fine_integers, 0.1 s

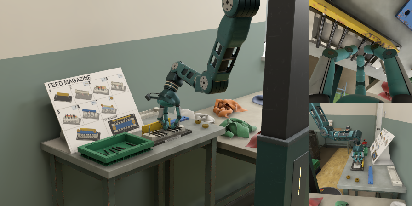R 466 -98 47, 0 0 -100, -10 -100 0, 17, tips 0 -17 153, 15 9 153, -14 8 152. Base. Camera -785 1507 707, 61 -74 -27, -77 -64 0
46602,-9779,4686,31371,-1497,19,1674,0,-1665,15253,1485,857,15269,-1404,811,15197,0,0,0

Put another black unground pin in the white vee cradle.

46591,-9388,6808,31285,-1493,628,1702,0,-1675,15253,1505,853,15275,-1412,869,15212,4,0,-1
